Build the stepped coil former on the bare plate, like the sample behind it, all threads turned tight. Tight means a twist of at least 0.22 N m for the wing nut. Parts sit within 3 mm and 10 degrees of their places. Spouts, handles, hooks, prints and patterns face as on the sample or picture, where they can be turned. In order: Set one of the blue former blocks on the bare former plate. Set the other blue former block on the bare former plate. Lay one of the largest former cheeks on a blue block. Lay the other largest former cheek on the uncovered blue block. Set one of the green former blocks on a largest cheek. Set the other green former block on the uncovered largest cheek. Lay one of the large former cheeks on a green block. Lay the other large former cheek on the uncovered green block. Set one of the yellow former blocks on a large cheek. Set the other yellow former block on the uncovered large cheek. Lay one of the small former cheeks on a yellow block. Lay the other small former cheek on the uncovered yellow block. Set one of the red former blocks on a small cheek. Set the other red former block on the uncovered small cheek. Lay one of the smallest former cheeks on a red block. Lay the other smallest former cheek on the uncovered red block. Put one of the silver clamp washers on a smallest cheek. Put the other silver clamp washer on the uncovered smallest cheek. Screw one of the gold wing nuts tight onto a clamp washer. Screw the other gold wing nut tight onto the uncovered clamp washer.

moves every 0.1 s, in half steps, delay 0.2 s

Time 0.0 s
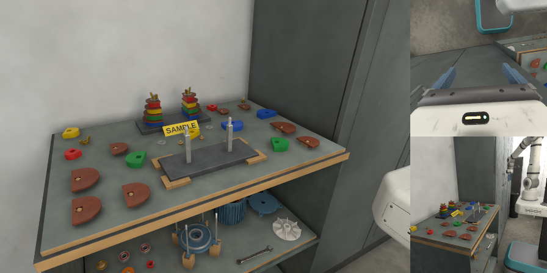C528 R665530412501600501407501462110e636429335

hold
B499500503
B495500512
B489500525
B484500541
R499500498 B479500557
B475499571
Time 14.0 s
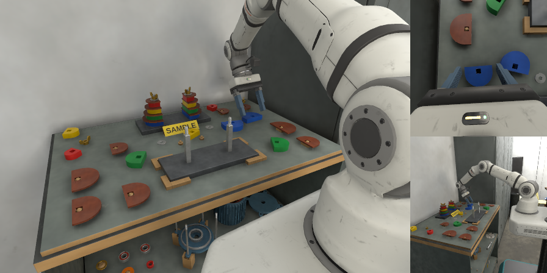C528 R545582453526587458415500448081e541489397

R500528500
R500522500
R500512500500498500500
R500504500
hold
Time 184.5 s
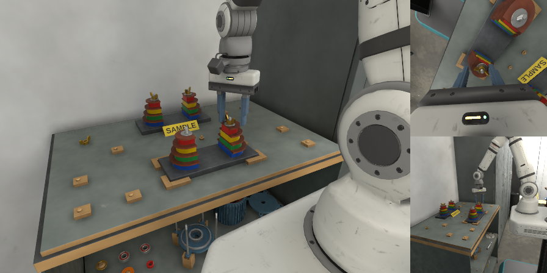C528 R519564395500600500407500536046e541436339

R495498494500466500500
R498498494500480500500
hold
hold
hold
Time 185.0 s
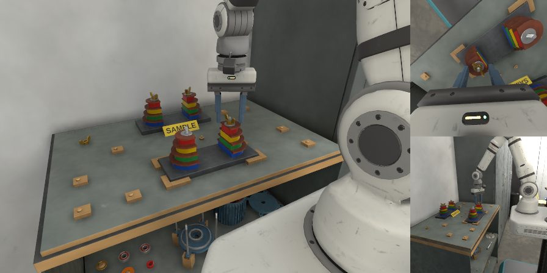C528 R517564394500600500400500504046e541435339

R500500500500500500462
hold
hold
hold
hold
hold
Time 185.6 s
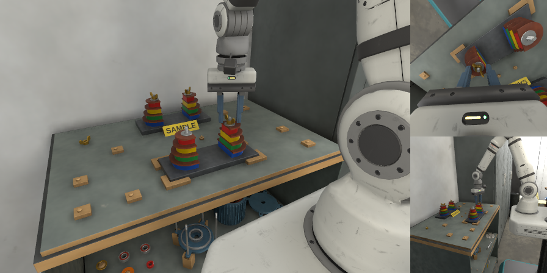C528 R517564394500600500400500504025e541435339

hold
hold
R500500500501510502500
R500500500500528500500
R500500500500552500500
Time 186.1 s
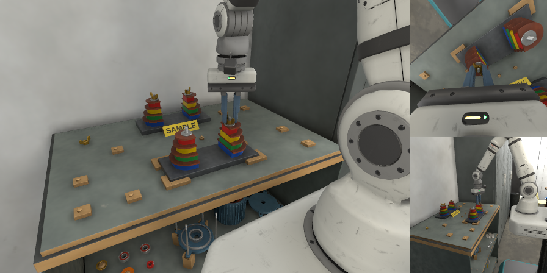C528 R517564394500600500400500504015e541435339

R500500500500572500500
R500500500500580500500
R500500500500574500500
R500500500500562500500
R500500500500552500500
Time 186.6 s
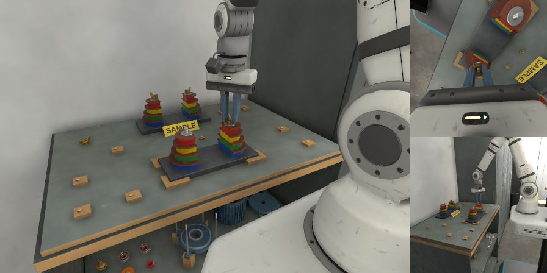C528 R517564394500600500417500556015e541435339

R500500500502544499500
R500500500502534499500
R500500500500524500500
hold
hold
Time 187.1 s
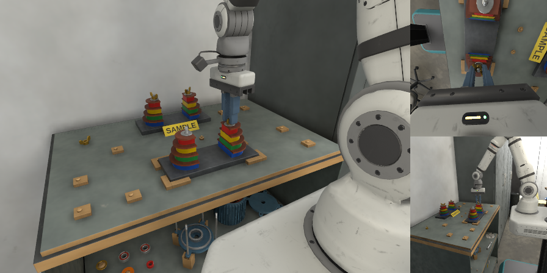C528 R517564394500600500443500582016e541435339

hold
R500498500500504500528
hold
R500496500
R500494500
R500490500
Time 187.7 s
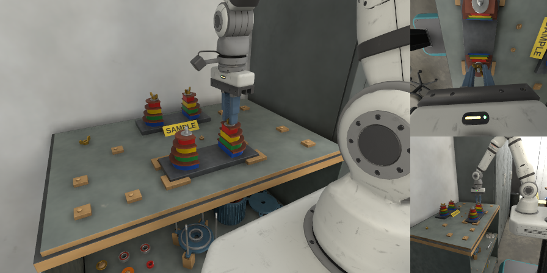C528 R517564394500600500447500585027e541435339

R496480501
R473456505500496500500
R445438510500492500500
R411448513500486500500
R384470518500480500500
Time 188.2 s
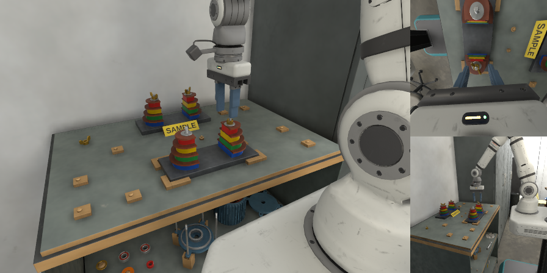C528 R512555396500600500445500583044e541434334

R369492523500478500500
R366506522500478500500
R368518521498478501500
R368526521498478501500
R369532523501478502500
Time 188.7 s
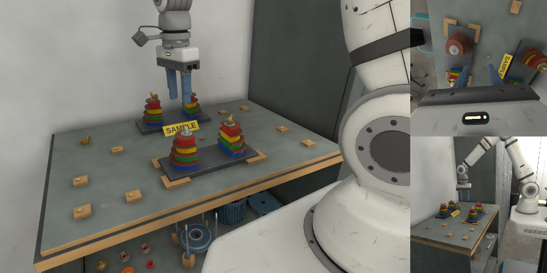C528 R482552401501600500431500573044e529438340

R371536521501480502500
R372542520500480503500
R375548520498478501500
R375552520500478500500
R378556520501480502500
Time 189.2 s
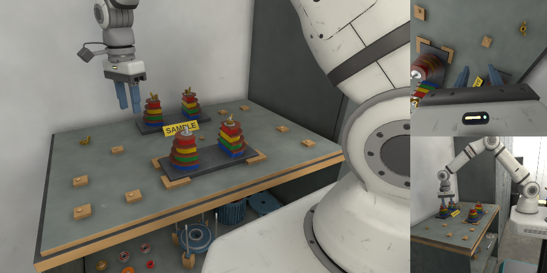C528 R448561407500600500419500558044e508453351

R387558518501482502500
R398560519500484503500
R416558516500486503500
R437554512501488502500
R460542508501492502500
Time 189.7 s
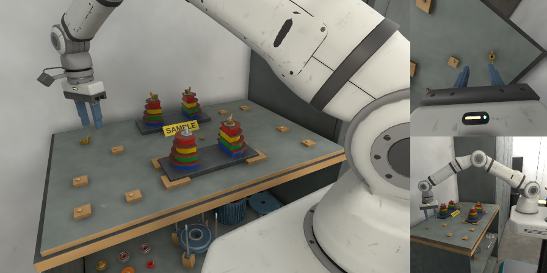C528 R416576412501600500410501543044e484484359

R477532504
R491520502
R498510501
hold
hold
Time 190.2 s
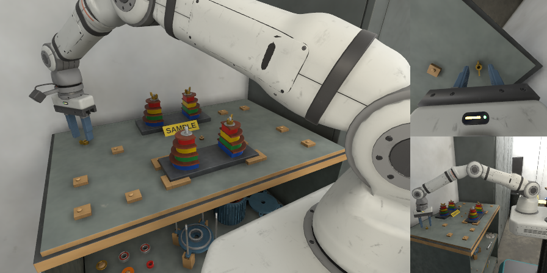C528 R410584413500600500408500540044e479494361

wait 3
R500504503500502500489
R501510504
R501520504500502500500
R501524502
R500518500
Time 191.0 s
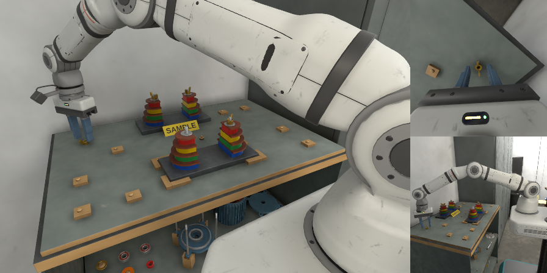C528 R410585414500600500409500541033e479495362

R500510500
hold
hold
R502502499500500500475
hold
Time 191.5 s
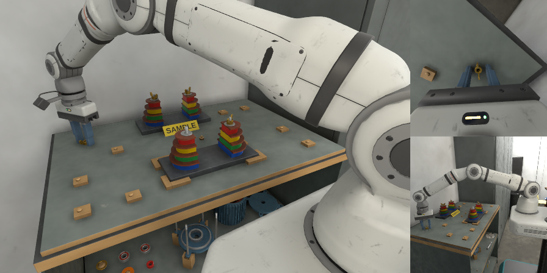C528 R410589414500600500409500541033e479497362

hold
hold
hold
hold
R500502500
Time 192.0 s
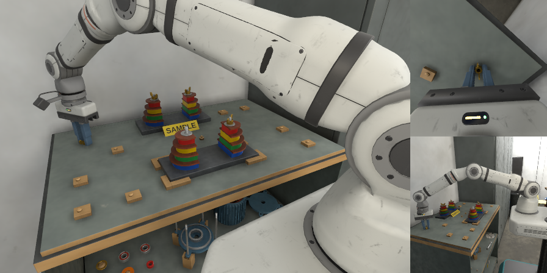C528 R410589414500600500409499541016e479496362

hold
R502498499
R504492499500498500500
R520476493500488500500
R544456484500476500500
R567444474500462500500
R585444467500452500500
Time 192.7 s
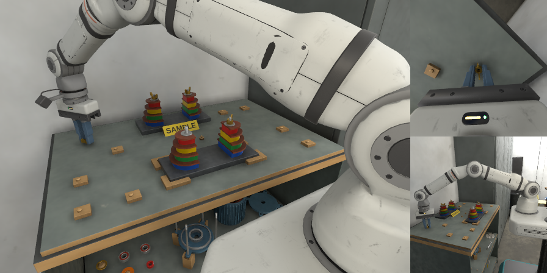C528 R415584412500600500405500533016e482488360

R595446463499446498500
R600448459499444498500
R600450459499442498500
R601454461499442498500
R602456462499442498500
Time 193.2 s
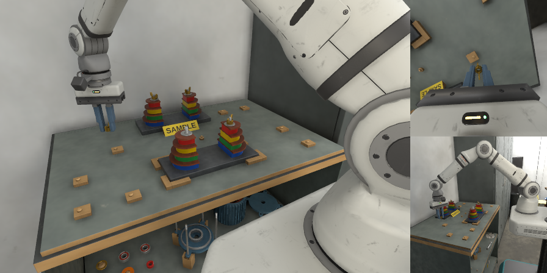C528 R439571402500600501401500484016e498461352

R602456460500442500500
R602458460500442500500
R602460460499442498500
R599462462499442498500
R595464463499444498500
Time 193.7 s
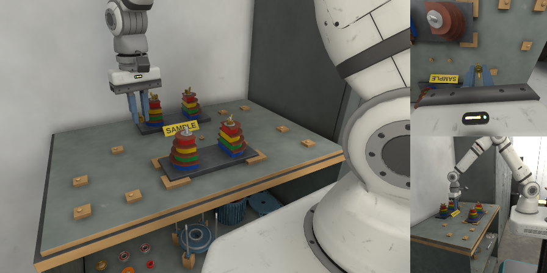C528 R466560391499600501423500436016e518443341

R585468467499452498500
R570476471499460498500
R554484480500468500500
R538490486500476500500
R523494490499486498500
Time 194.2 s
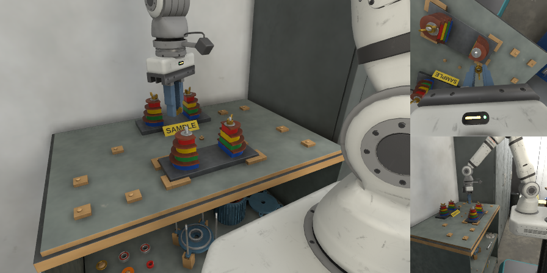C528 R487553383499600500455500411016e533434330

R510498497499494498500
R504500499
hold
hold
hold
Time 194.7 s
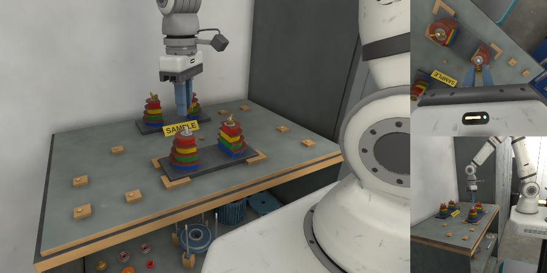C528 R490553381500600500461500408016e535433329

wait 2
R500506500
R500514500
R501526502
R501534502
R500530500
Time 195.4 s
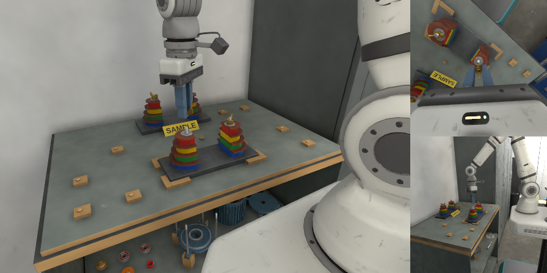C528 R490555381500600500461500408016e535434329

R500520500
R502514499
R502512499
hold
R500502500
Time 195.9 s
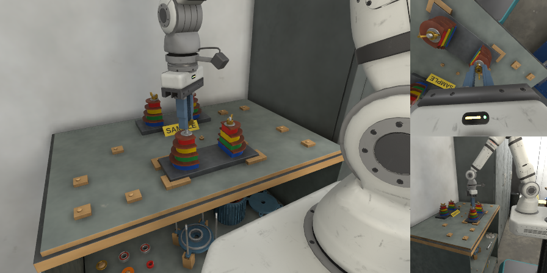C528 R490561381500600500461500408016e531436333

hold
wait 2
R500502500
R500506500
R500510500
R500512500
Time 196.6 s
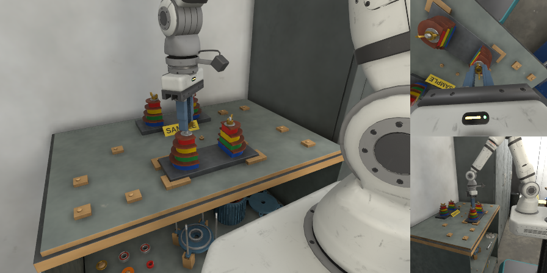C528 R490562381500600500461500408016e531436334

R500508500
R500504500500504500500
R500504500500524500500
R500504500502550499500
R500504500502582499500
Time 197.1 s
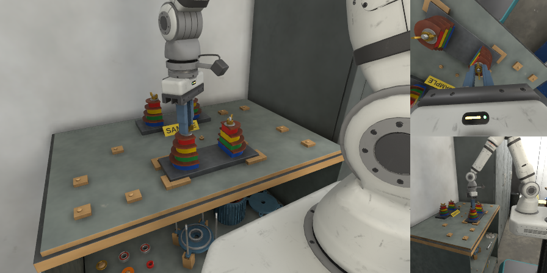C528 R490564381500600500455500411016e530436335

R500504500500606500500
R498504501500618500500
R498504501500620500500
R498504501502620499500
R498504501502616499500
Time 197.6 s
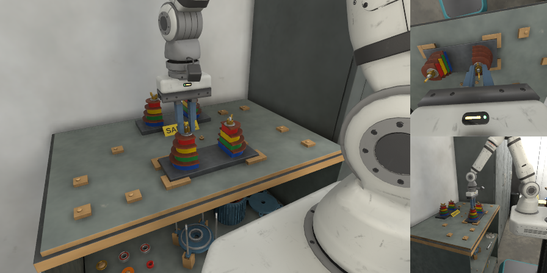C528 R490564381500600500402500481016e530436335

R498504501500592500500
R498504501500562500500
R498502501500532500500
hold
hold
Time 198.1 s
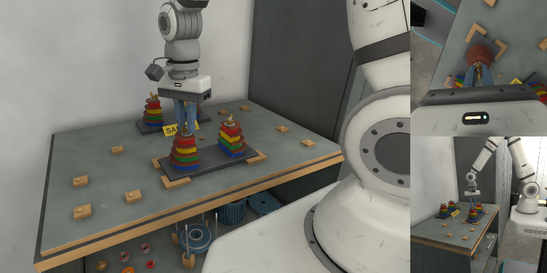C528 R491564381500600500413500549016e530436335

R498502501500502500530
hold
R498500501
R501498502
R510496502
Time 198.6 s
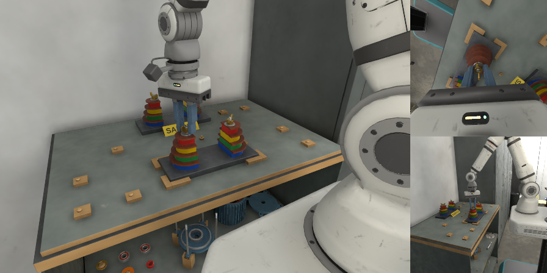C528 R490564382500600500414500550026e530436335

R517498504500498500500
R526500512500494500500
R534500518500490500500
R540500510500488500500
R540500495500486500500
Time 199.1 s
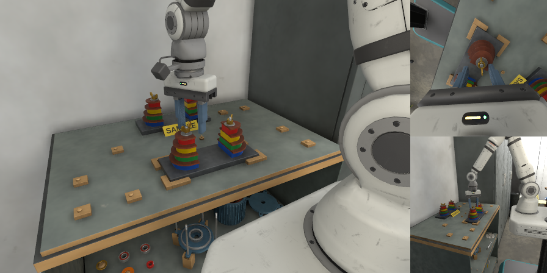C528 R495564383500600500412500548046e532436335

R530498474500486500500
R519498460500488500500
R499498453500488500500
R481500456500486500500
R466500469499486498500
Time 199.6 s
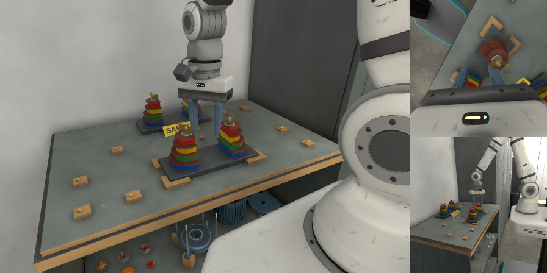C528 R501564377500600500407499536046e536434330

R458500488500486500500
R462500514500488500500
R470500533500488500500
R488500550498486501500
R504500557498486501500
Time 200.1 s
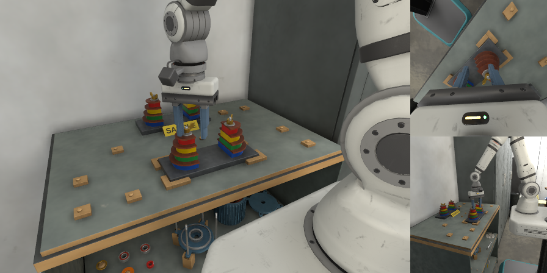C528 R493564377501600500403500525045e532435332

R523500549501488502500
R536500533501488502500
R539500509500488500500
R538500489500486500500
R528500468502486499500
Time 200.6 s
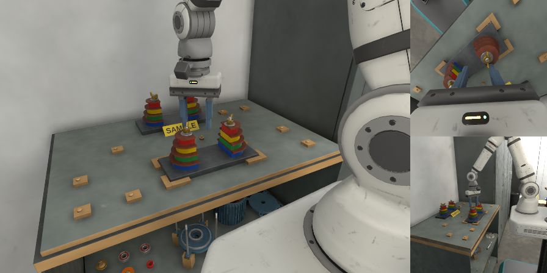C528 R498564386499600500401499514047e533436336

R516498454502488499500
R495498451499488498500
R479498457499486498500
R466500479500486500500
R459500501500488500500
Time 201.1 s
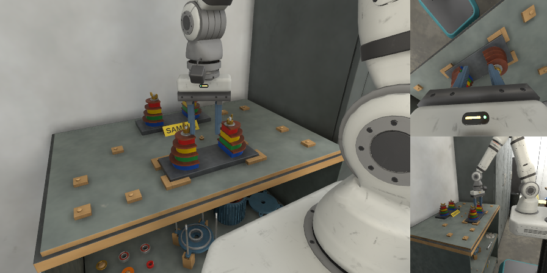C528 R500564376500600500400500500046e536434330

R463500524498488501500
R470500542498486501500
R487500553500486500500
R504500557501488502500
R522500544501488502500
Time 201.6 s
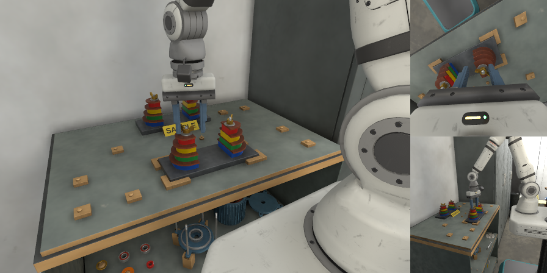C528 R493564383500600500401500488046e531436335

R535500523500488500500
R540500497500486500500
R539500477500486500500
R527498461500488500500
R511498451500488500500
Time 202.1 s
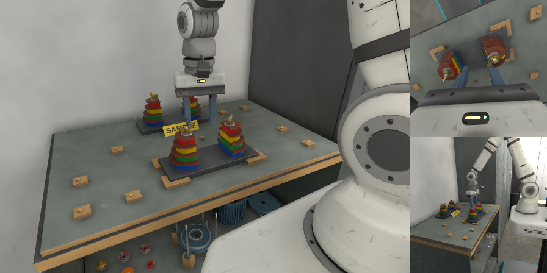C528 R500564388500600500403500478046e533436337

R491498455500486500500
R474500467500486500500
R461500491499486498500
R457500511499486498500
R459500532500488500500
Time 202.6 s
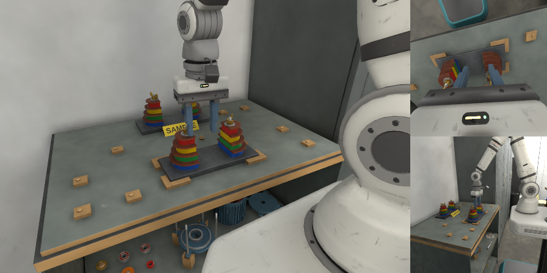C528 R497564378500600500406500465045e534434332

R471500546501488502500
R490500553501488502500
R509500550500488500500
R527500532500486500500
R537500513500486500500
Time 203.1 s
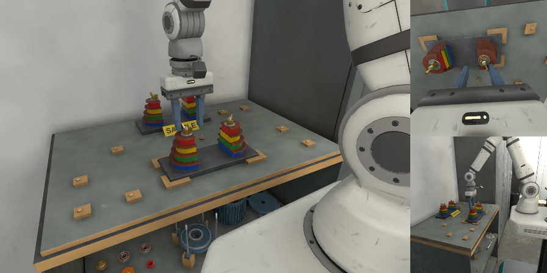C528 R493564389500600500411500454046e530438339

R542500490500488500500
R538500470500488500500
R523498456500488500500
R507498452500486500500
R484498463500486500500
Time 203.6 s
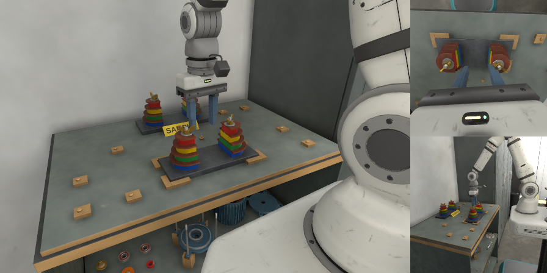C528 R501564387500600500416500445046e534436337

R468500478500486500500
R455500497500488500500
R451500513500484500500
R458500515500468500500
R468500512500450503500
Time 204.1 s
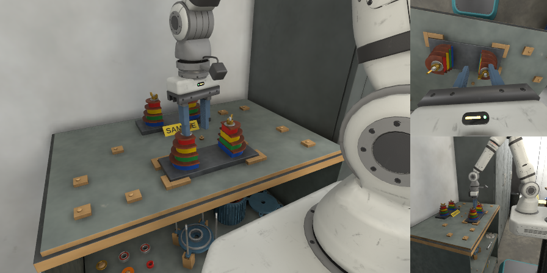C528 R494564381500600500425500434046e531436334

R487500500498446501500
R501500492500452500500
R503498492500466500500
R503498495500480500500
hold
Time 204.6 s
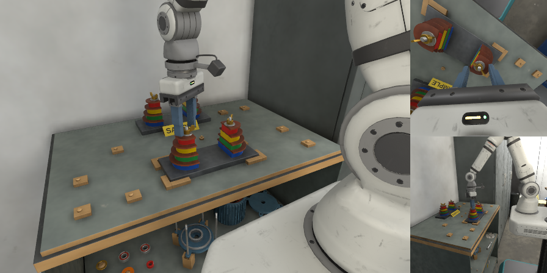C528 R490564382500600500458500409046e530436335

hold
hold
R500500500500500500462
hold
hold
hold
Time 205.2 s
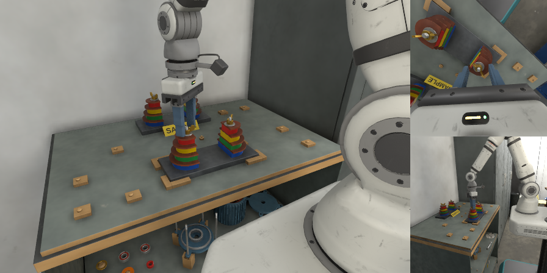C528 R490564381500600500462500408045e530436335

hold
hold
hold
hold
R501500502501510502500
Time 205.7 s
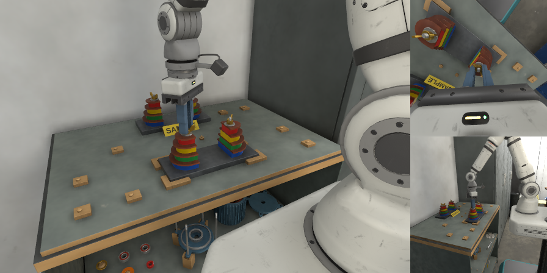C528 R490564381500600500462500408015e530436335

R501500502501528502500
R501500502500550500500
R501500502500572500500
R500500500500580500500
R500500500500576500500
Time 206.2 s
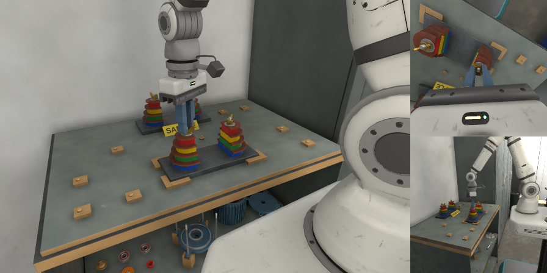C528 R490564381500600500440500420015e530436335

R500500500500564500500
R500500500500552500500
R498500501500542500500
R498500501500534500500
R498500501500524500500
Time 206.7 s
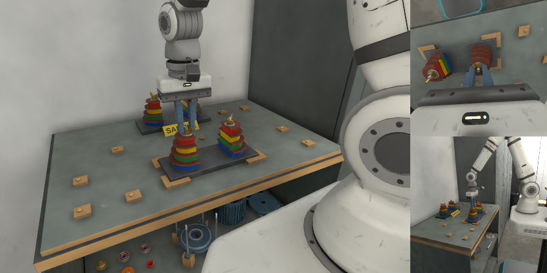C528 R490564381500600500405500469016e530436335

R498500501500514500500
hold
hold
R498500501500504500534
R498498501
hold
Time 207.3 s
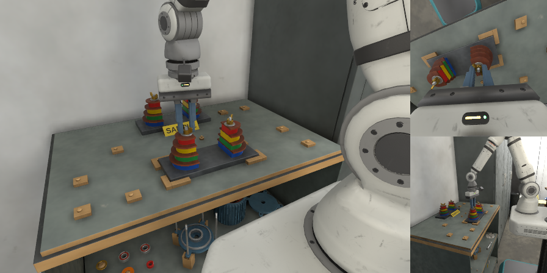C528 R490564381500600500402500479016e530436335

R500496500
R502492499
R500486500
R502468499
R503448497
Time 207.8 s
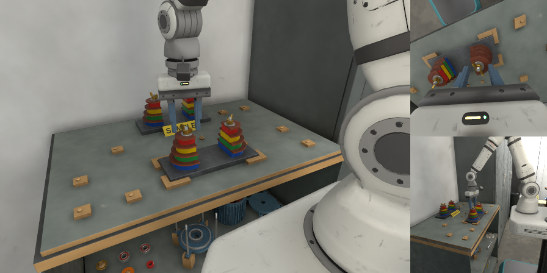C528 R490563381500600500402500480050e531436334

R509432489
R514424483
R520426477
R523432472
R523448472
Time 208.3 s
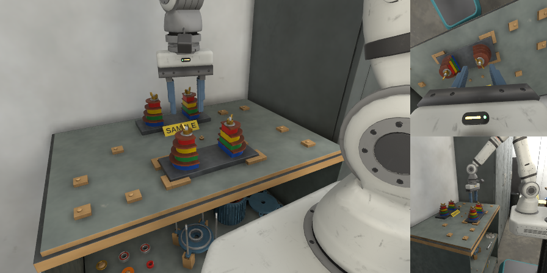C528 R493547379500600501402500481050e541431322

R519462476
R513478484
R506488492
hold
hold
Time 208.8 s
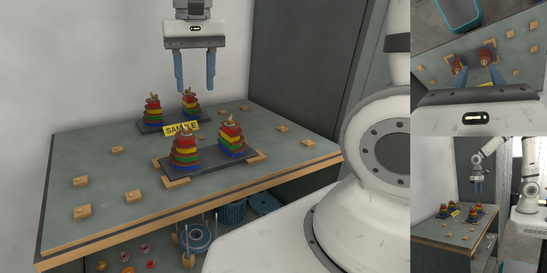C528 R497536373500600501402500481050e549429313

hold
hold
hold
hold
hold
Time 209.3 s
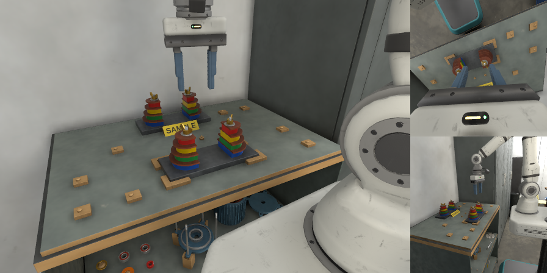C528 R497536373500600500402500480050e549429313

hold
hold
hold
hold
hold
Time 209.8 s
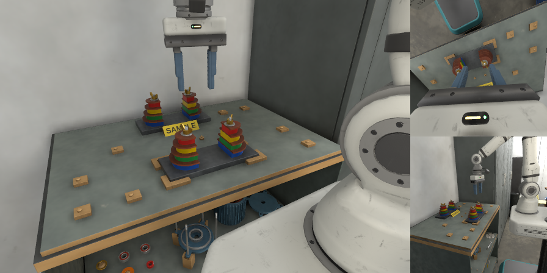C528 R497536373500600500402500480050e549429313

done
